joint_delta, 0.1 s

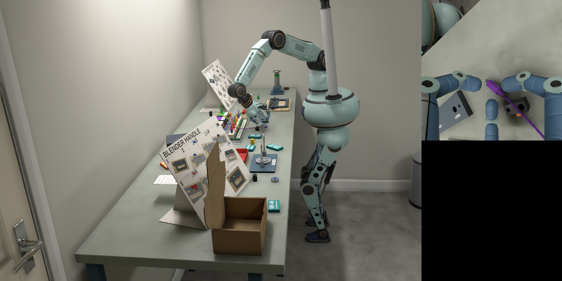R joints -45 55 77 4 80 11, 285 354 895, -50 -32 -80, 67 44 -59, 30, tips 0 -23 132, 19 11 132, -20 12 133. Torso joints 306. Base. Camera 50 2565 1629, 22 -91 -34, -97 -21 -9

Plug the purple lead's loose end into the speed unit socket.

R511514504501481497500i500500500m500500500 B500500500
